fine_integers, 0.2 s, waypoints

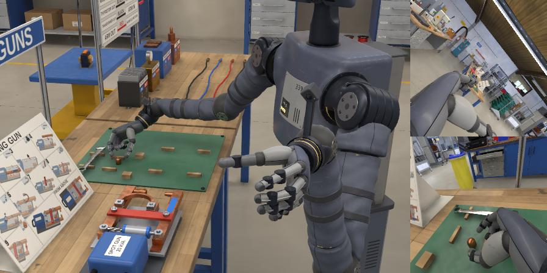R 462 -615 32, 35 65 -67, 88 -47 0, 22, tips 15 21 124, 15 73 125, 6 43 74, -10 40 66, -21 39 60. L 462 489 501, 100 7 4, 8 -99 -11, 96, tips 15 12 123, 21 -106 124, 4 -106 125, -13 -107 122, -28 -104 102. Base. Camera 737 1124 872, -30 -86 -41, -95 33 -1
46154,-61508,3166,-21825,-13094,-9627,2155,1476,2128,12394,1513,7253,12487,618,4313,7388,-981,4046,6615,-2135,3928,5981,46182,48856,50089,-20949,345,-21614,9600,1503,1196,12309,2111,-10565,12424,397,-10618,12530,-1256,-10691,12154,-2816,-10437,10222,0,0,0

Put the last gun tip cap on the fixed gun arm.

46721,-60523,1565,-21766,-12989,-9692,2154,1476,2114,12395,1500,7271,12489,678,4323,7417,-985,3999,6552,-2114,3928,5990,46207,48870,50060,-20946,345,-21617,9600,1501,1195,12310,2112,-10563,12425,397,-10616,12531,-1257,-10692,12153,-2816,-10436,10223,-3,-7,-4
